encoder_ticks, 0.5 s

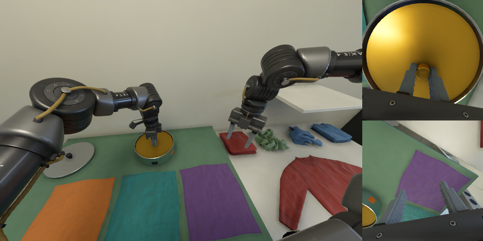R joints 137 51 -124 125 -71 34 36, 404 -322 1043, -10 14 -98, -82 -57 0, 61. L joints 105 -9 -121 61 -68 29 60, 602 5 915, 0 0 -100, 98 -20 0, 23. Torso joints 687. Base. Head -14 37. Camera 134 -21 1397, 77 -20 -61, -25 -97 0
3605,2631,637,3466,1235,2429,2458,61,3244,1944,674,2737,1280,2377,2731,23,687,0,0,2048,1886,2472

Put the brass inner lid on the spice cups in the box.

3605,2631,637,3466,1235,2429,2459,61,3232,1944,673,2736,1285,2366,2734,17,687,0,0,2048,1887,2472
